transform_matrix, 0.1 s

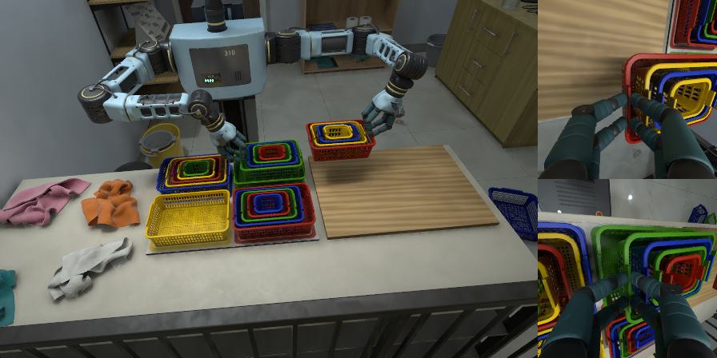R 359 39 125, 0 41 -91, 1 91 41, 0, tips 19 -6 129, 19 8 131, -19 8 131, -19 -5 129. L 361 476 187, 0 -34 -94, 0 -94 34, 0, tips 19 8 130, 19 -6 130, -19 -6 130, -19 8 131. Base. Camera 1191 114 806, -72 2 -70, 7 100 -5
right matrix: -1.000 0.008 -0.001 0.359 0.007 0.912 0.411 0.039 0.004 0.411 -0.912 0.125; gripper: 0.000; thumb: 0.019 -0.006 0.129; index: 0.019 0.008 0.131; middle: -0.019 0.008 0.131; ring: -0.019 -0.005 0.129
left matrix: 1.000 -0.002 -0.002 0.361 -0.002 -0.940 -0.341 0.476 -0.001 0.341 -0.940 0.187; gripper: 0.000; thumb: 0.019 0.008 0.130; index: 0.019 -0.006 0.130; middle: -0.019 -0.006 0.130; ring: -0.019 0.008 0.131
base: 0.000 0.000 0.000

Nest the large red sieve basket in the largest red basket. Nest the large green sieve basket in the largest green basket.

right matrix: -1.000 0.009 -0.004 0.359 0.007 0.948 0.319 0.039 0.007 0.319 -0.948 0.101; thumb: 0.019 0.010 0.122; index: 0.019 -0.028 0.103; middle: -0.019 -0.027 0.102; ring: -0.019 0.020 0.114
left matrix: 1.000 -0.002 -0.002 0.360 -0.002 -0.938 -0.347 0.476 -0.001 0.347 -0.938 0.187; thumb: 0.019 -0.015 0.116; index: 0.019 0.023 0.111; middle: -0.019 0.022 0.111; ring: -0.019 -0.026 0.105
